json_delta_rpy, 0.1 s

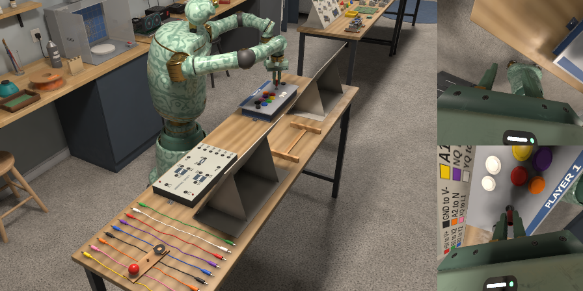R 544 58 97, 0 1 -100, -96 -28 0, 13. L 466 284 112, -1 0 -100, -2 -100 0, 52. Base. Camera 676 -1918 1035, -19 81 -56, 98 20 -5

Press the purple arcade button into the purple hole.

{"right": {"position": {"x": 0.3, "y": -0.1, "z": -4.5}, "grip": 0.00}}
